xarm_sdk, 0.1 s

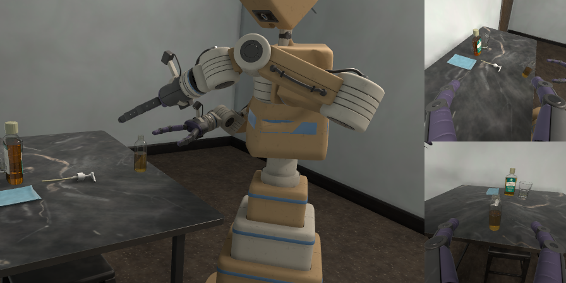R 363 78 95, 60 78 -20, 79 -61 0, 122, tips 0 -70 147, 0 69 147. L 308 435 256, 77 -39 -50, -38 -91 13, 122, tips 0 70 147, 0 -69 147. Camera -30 1351 460, 19 -95 -27, -98 -21 6
right.set_servo_cartesian([362.7, 77.9, 95.2, 178.5, -78.7, 53.7])
right.set_gripper_position(825)
right.move_thumb(0.0, -69.9, 146.6)
right.move_index(0.0, 69.1, 147.2)
left.set_servo_cartesian([308.2, 434.9, 255.6, 165.6, -59.0, -10.3])
left.set_gripper_position(824)
left.move_thumb(0.0, 69.9, 146.5)
left.move_index(0.0, -68.9, 147.2)

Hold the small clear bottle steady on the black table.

right.set_servo_cartesian([363.0, 78.1, 95.1, 178.6, -78.7, 53.6])
right.set_gripper_position(711)
right.move_thumb(0.0, -60.4, 146.0)
right.move_index(0.0, 58.7, 146.6)
left.set_servo_cartesian([333.3, 444.4, 245.2, 165.8, -57.6, -6.1])
left.set_gripper_position(711)
left.move_thumb(0.0, 60.0, 146.4)
left.move_index(0.0, -58.1, 147.0)
